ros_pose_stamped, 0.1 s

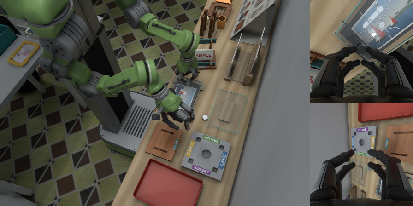R 469 -216 191, 56 -15 -82, -83 -4 -56, 32, tips 19 -24 147, 18 24 146, -18 24 147, -18 -24 146. L 378 82 52, -4 3 -100, -72 -70 0, 20, tips 19 17 146, 18 -18 147, -18 -9 144, -18 7 143. Base. Camera 596 -561 986, -28 42 -86, 92 39 -11
right_pose: {position: {x: 0.4689, y: -0.2159, z: 0.1907}, orientation: {x: -0.672, y: 0.676, z: -0.261, w: 0.151}}
right_gripper: {position: 0.0320}
right_thumb: {thumb_x: 0.0186, thumb_y: -0.0235, thumb_z: 0.1469}
right_index: {index_x: 0.0184, index_y: 0.0244, index_z: 0.1464}
right_middle: {middle_x: -0.0184, middle_y: 0.0243, middle_z: 0.1470}
right_ring: {ring_x: -0.0184, ring_y: -0.0238, ring_z: 0.1464}
left_pose: {position: {x: 0.3781, y: 0.0821, z: 0.0520}, orientation: {x: -0.921, y: 0.389, z: 0.023, w: 0.009}}
left_gripper: {position: 0.0198}
left_thumb: {thumb_x: 0.0185, thumb_y: 0.0174, thumb_z: 0.1464}
left_index: {index_x: 0.0184, index_y: -0.0184, index_z: 0.1468}
left_middle: {middle_x: -0.0184, middle_y: -0.0091, middle_z: 0.1437}
left_ring: {ring_x: -0.0184, ring_y: 0.0072, ring_z: 0.1432}
base: {forward: 0.0000, left: 0.0000, turn_left: 0.000}

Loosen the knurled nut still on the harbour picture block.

right_pose: {position: {x: 0.4686, y: -0.2159, z: 0.1906}, orientation: {x: -0.672, y: 0.676, z: -0.261, w: 0.152}}
right_gripper: {position: 0.0317}
right_index: {index_x: 0.0184, index_y: 0.0249, index_z: 0.1466}
right_middle: {middle_x: -0.0184, middle_y: 0.0239, middle_z: 0.1465}
right_ring: {ring_x: -0.0184, ring_y: -0.0240, ring_z: 0.1471}
left_pose: {position: {x: 0.3732, y: 0.0745, z: 0.0514}, orientation: {x: -0.987, y: 0.156, z: 0.027, w: 0.002}}
left_gripper: {position: 0.0054}
left_thumb: {thumb_x: 0.0185, thumb_y: 0.0142, thumb_z: 0.1450}
left_index: {index_x: 0.0174, index_y: -0.0124, index_z: 0.1448}
left_middle: {middle_x: -0.0184, middle_y: -0.0121, middle_z: 0.1443}
left_ring: {ring_x: -0.0184, ring_y: 0.0102, ring_z: 0.1438}
